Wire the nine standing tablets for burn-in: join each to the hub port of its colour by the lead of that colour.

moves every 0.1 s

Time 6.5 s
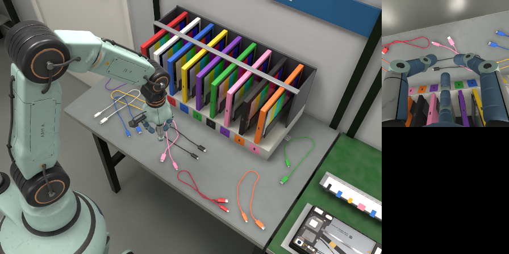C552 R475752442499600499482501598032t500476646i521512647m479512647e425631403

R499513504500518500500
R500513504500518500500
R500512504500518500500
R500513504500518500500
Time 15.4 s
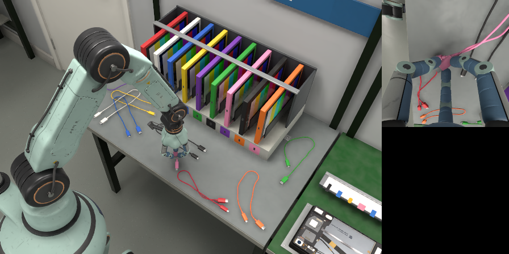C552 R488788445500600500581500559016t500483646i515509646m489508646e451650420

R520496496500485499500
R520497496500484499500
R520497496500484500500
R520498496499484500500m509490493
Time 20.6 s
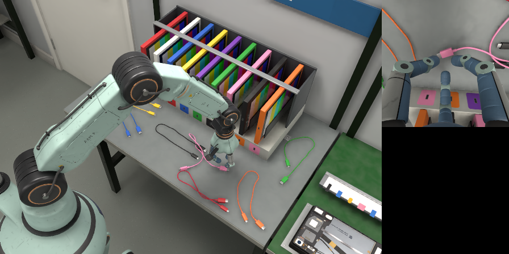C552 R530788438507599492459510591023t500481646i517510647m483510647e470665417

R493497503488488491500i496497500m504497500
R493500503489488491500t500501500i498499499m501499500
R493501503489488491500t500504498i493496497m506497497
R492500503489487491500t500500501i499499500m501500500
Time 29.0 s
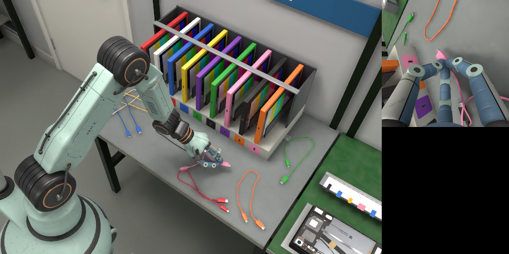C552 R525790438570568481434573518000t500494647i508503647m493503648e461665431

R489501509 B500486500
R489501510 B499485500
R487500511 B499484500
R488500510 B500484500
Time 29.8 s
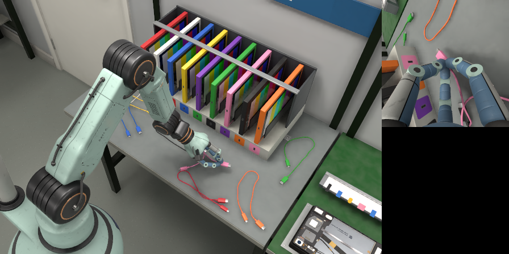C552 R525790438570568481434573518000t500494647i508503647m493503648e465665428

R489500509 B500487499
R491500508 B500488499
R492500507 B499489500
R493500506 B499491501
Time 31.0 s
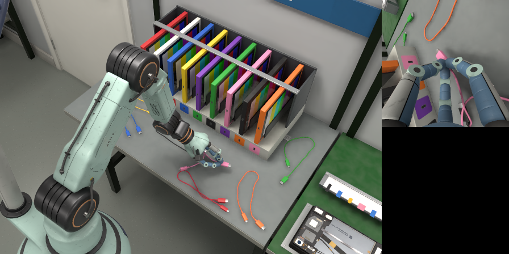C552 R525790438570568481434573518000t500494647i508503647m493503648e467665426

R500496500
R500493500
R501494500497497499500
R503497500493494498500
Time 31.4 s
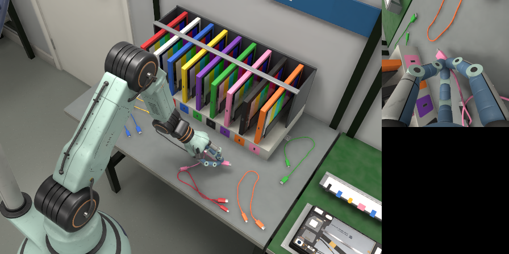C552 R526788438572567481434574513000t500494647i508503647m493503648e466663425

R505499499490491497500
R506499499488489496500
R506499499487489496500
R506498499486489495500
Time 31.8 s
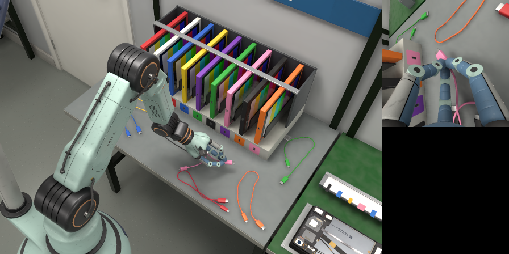C552 R529787437578560481438578489000t500494647i508503647m493503648e467666427

R507498499486488495500
R506498499486488496500
R506497499486489496500
R506496499486489495500
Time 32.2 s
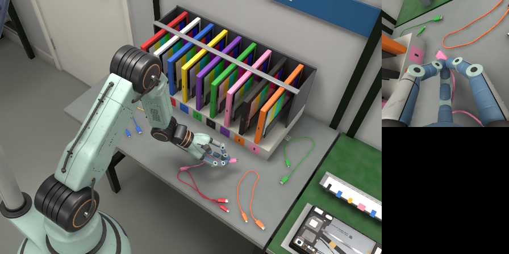C552 R532786437585551484447576462000t500494647i508503647m493503648e468669429

R506496499486489495500
R506496499486489496500
R506496499486489496500
R506496499486489495500
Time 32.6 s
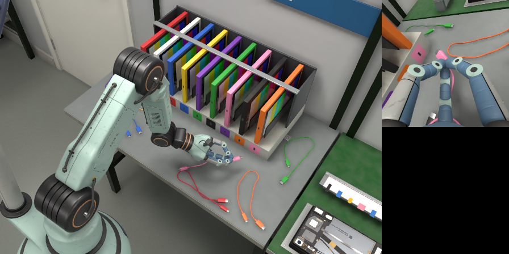C552 R534784437590542489460568439000t500494647i508503647m493503648e469671430

R506496500486489495500
R506496500486489495500
R506497499486490495500
R506497499486490495500
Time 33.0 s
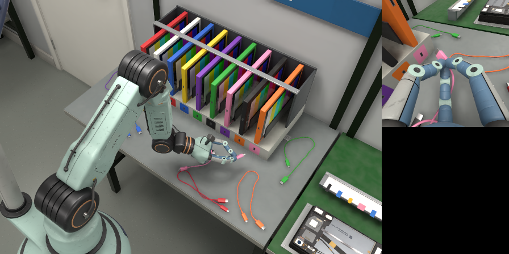C552 R537782437594534496476556420000t500494647i508503647m493503648e472674430

R505498500486490495500
R505498500486489495500
R505498500486489495500
R505498499486490494500
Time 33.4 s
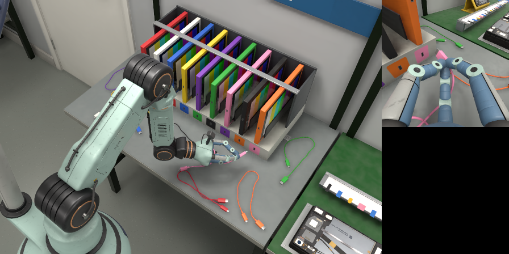C552 R539781437596527504494538408000t500494647i508503647m493503648e475677430

R505498499486490494500
R505499500485490495500
R505500499485490495500
R505501499486489494500
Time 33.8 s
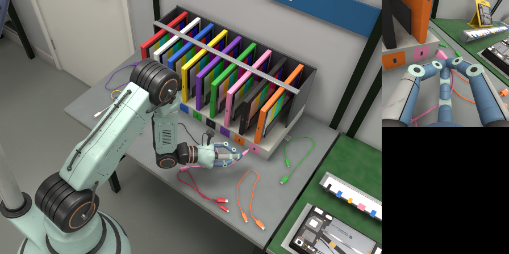C552 R542780438597521514511517402000t500494647i508503647m493503648e479680428

R504505500486489494500
R504508500486490494500
R504510500489492495500
R504512501492494496500
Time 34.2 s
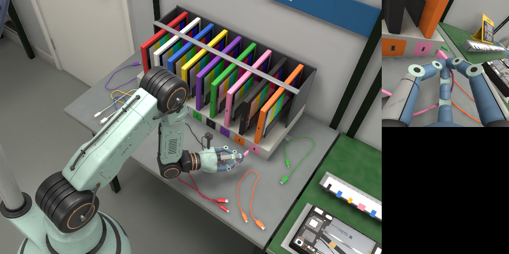C552 R543784438596517524524498403000t500494647i508504647m493503648e484685427

R508517508496496497500
R512521515
R511517514
R507510510
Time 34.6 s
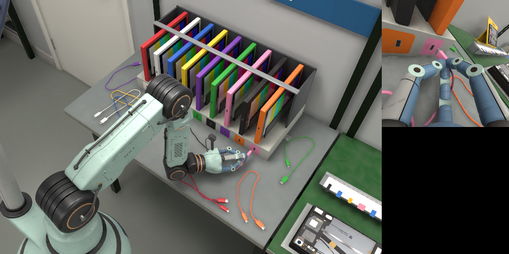C552 R548791443596515526527495404000t500494647i508504647m493503648e487694428

R503505504
hold
hold
hold
R501500501499500500500
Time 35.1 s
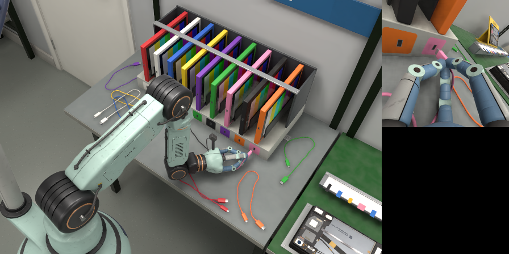C552 R548792444595515526527495404000t500494647i508504647m493503648e487695428

R502501503
R503502504
R503502504500500501500
R502501503
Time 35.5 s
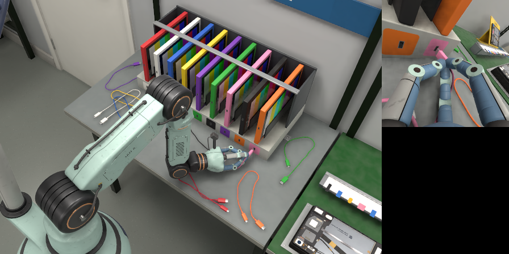C552 R549792445595516525527494404000t500494647i508504647m493503648e487695429

R502500502
R502500502
hold
R501500501
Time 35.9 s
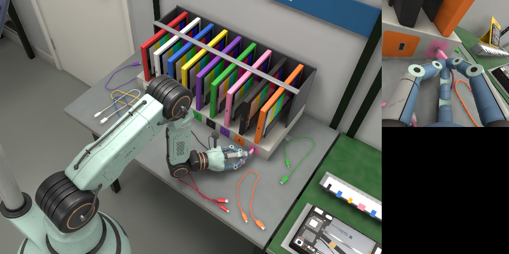C552 R550792446595516525527494404000t500494647i508504647m493503648e487695429

R501500501
R502499501
R503498501
R503498501
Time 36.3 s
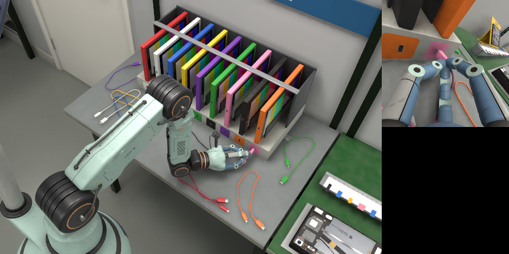C552 R551792446595516525527494404000t500494647i507504647m493504648e487695428

R502499502499500499500
R502501503
R502502504498499499500
R502503504497499498500
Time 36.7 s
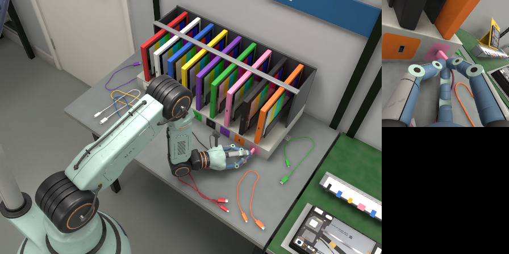C552 R551792447595516525527491404000t500494647i507504648m493504648e487695429

R503503504
R503503505498499499500
R504503506
R505502506
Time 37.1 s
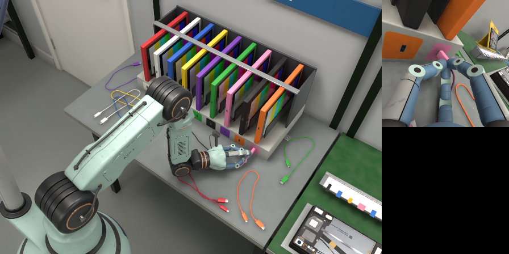C552 R551793448596515525527489404000t500495647i507505648m493505648e487697429

R505502506
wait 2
R504501505
R504501506
R505501507
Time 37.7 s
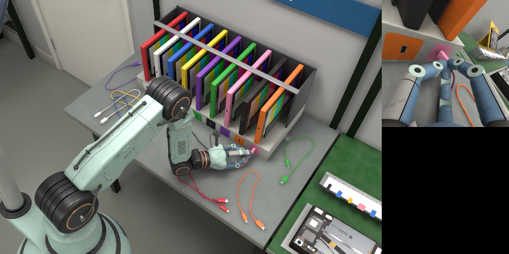C552 R552793448596515525527489404000t500495646i507506648m492506649e487697429

hold
R506501507
R506501507
R506501507
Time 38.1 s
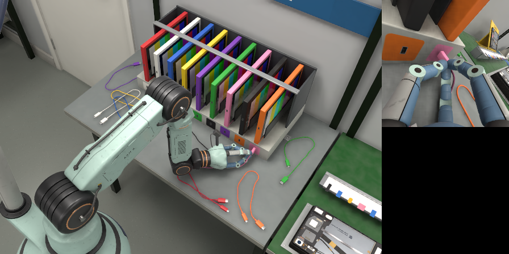C552 R552793449596515525527489404000t500496646i506507648m491506649e487697429

hold
hold
R505500507
R504500506
R502500503
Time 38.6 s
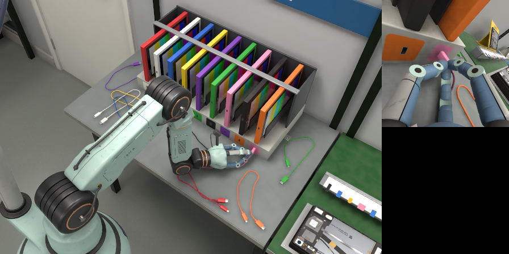C552 R552793449596516525527489404000t500496646i506507648m491507649e487697429

R501500500
R499501498
R498501497
R498501497
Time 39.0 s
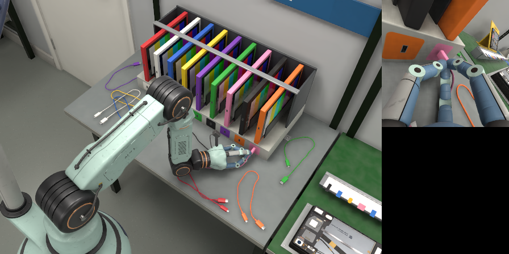C552 R552793448595515526528489405000t500495646i507505647m493504648e487697429

R498500497
hold
Rt500507497i491494495
Rt500508496i490493494m512494493
Rt500509496i489493493m513493492
Rt500507496i491494494m511495493
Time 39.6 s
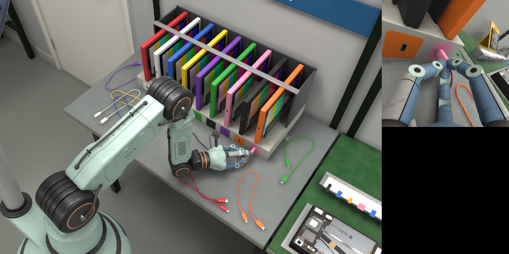C552 R551793448595515526528489405000t500495647i506504647m493503648e488697429

R498499499t500499498i499498497m503499496
R497498499t500490499i507503499m495504498
R495497500t500488500i510505500m492506499
R490496501m492507499
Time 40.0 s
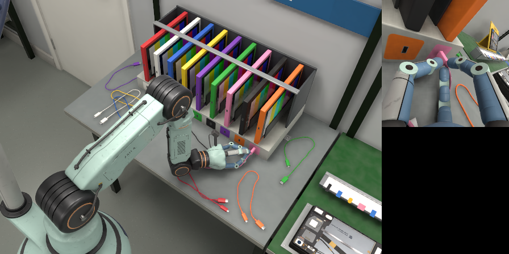C552 R550792448595515526528489405012t500485646i512507646m488505646e487696429

R484496501m493507500
R479492501m494507500
R477484500m495505500
R482484500m499501500
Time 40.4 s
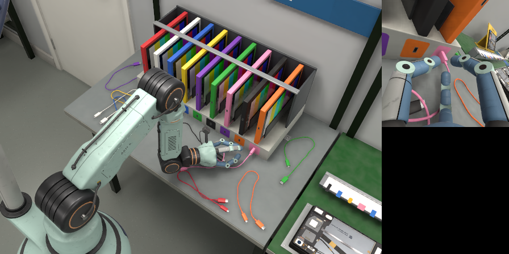C552 R541787448595515526528489405023t500482647i516509647m482512646e482692432

R492492500m501498501
Rm502498501
hold
R500500500
R500497500t500502499i497498498m503498498
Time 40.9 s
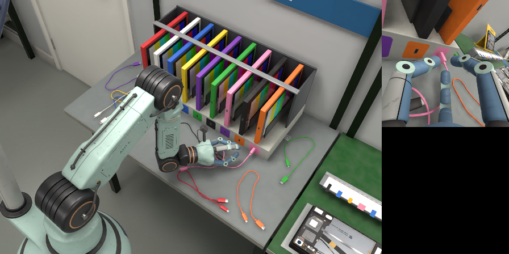C552 R540786448595515526528489405021t500482647i516509647m483510647e481690432

R500491500t500506498i492496497m507496497
R497488501501500502500t500502499i497498499m503498499
R491489504504500505500t500504499i495497498m505497498
R485490508507500509500t500497502i504502502m498501502
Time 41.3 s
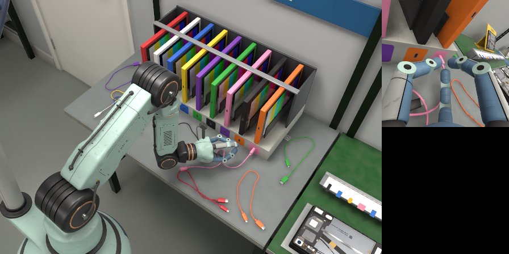C552 R539782449595518526528492404011t500486645i511507645m488507645e478684431

R481492510510500512500
R479495512512500514500t500497501i504502502m497502502
R479498513513500514500
R478501513513501514500
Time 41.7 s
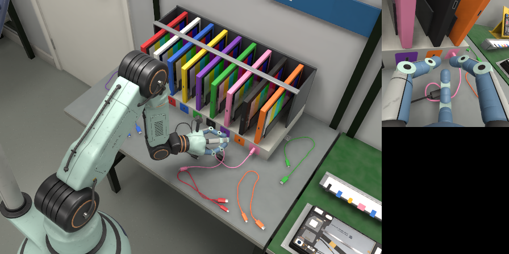C552 R530780454590531530527514405017t500483647i514508647m486508647e471674430

R478502513513501514500
R479502514512501514500
R478502514512501514500
R477503513512501515500
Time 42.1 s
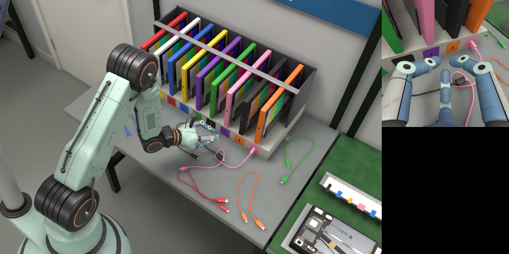C552 R520781460583543536520537409017t500483647i514508647m486508647e465668430

R477502514511501515500
R477501514511502515500
R477501514511502515500
R476502514511502515500
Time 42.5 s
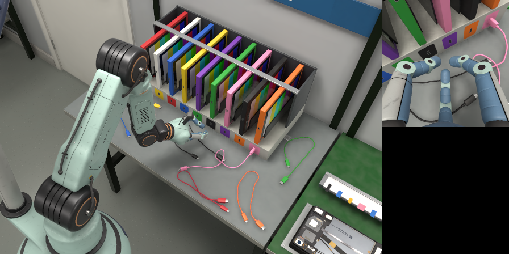C552 R509782466573554542507555417017t500483647i514508647m486508647e460663429

R476501515511503515500
R476501515511503515500
R475501516510503516500
R475501516510503516500
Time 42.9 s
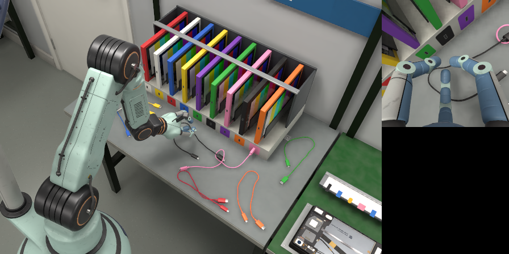C552 R498783473562562548489567427017t500483647i514508647m486508647e455659427

R475500516510503516500
R474500516509503516500
R474499516508504516500
R476499515508504515500
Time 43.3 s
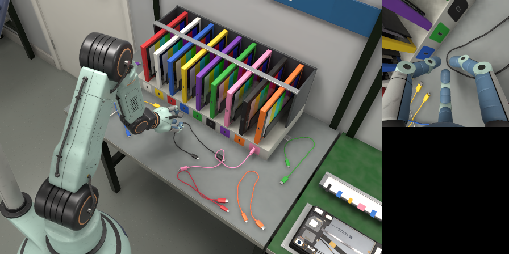C552 R487783480550568553468572438017t500483647i514508647m486508647e451656426

R481499512506503512500
R487505508504501508500
R494514504502500504500
R499519501
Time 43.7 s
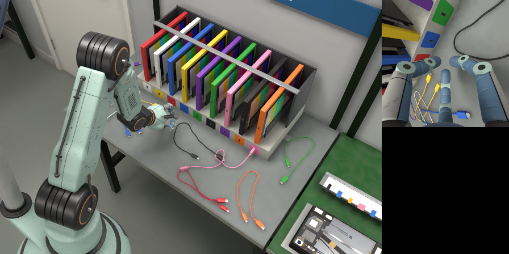C552 R480786484543571556457571444017t500483647i514508647m486508647e450657428

R501516500
R500510500
hold
hold
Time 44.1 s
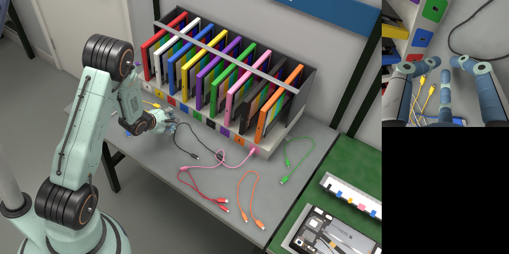C552 R481791484542571556457571443017t500483647i514508647m486508647e452661431

hold
R504502500500496500500
R505503500500495500500
R504502500
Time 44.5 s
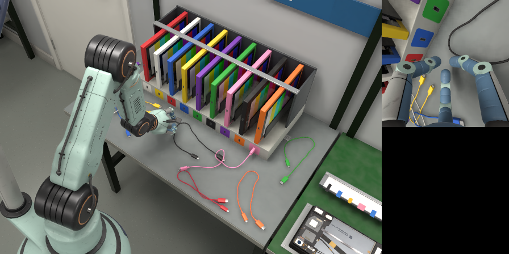C552 R482791484540571558460571442017t500483647i514508647m486508647e454662431

hold
hold
R505502504499502500500
R512505507498505501500
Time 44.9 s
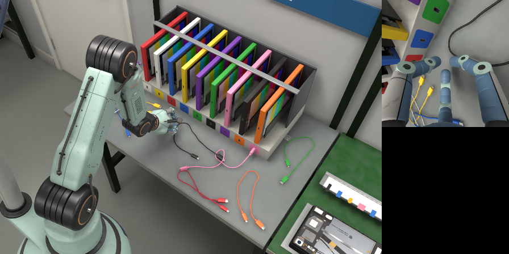C552 R483792485541571558459570442017t500483647i514508647m486508647e454662431

R515507509498507502500
R513505508498506501500
R508503505499504500500
hold
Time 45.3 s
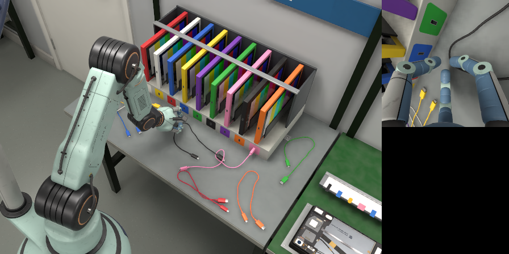C552 R488794488544573552453568444017t500483647i514508647m486508647e455664433

hold
hold
R500501500
R500503500
R500505500
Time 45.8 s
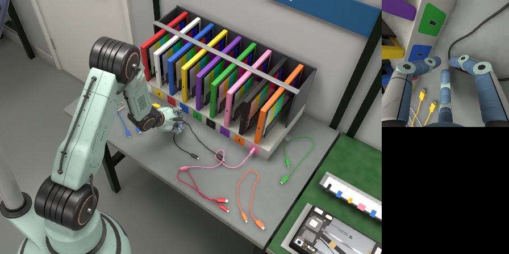C552 R488795488544573552453568444017t500483647i514508647m486508647e455665433

R500506500
R500505500
R500504500
R500503500
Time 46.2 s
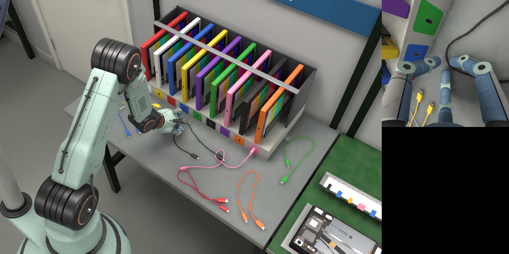C552 R488797488544573552453568444017t500483647i514508647m486508647e455667434

R500503500
R500503500
R500502500
R500503500
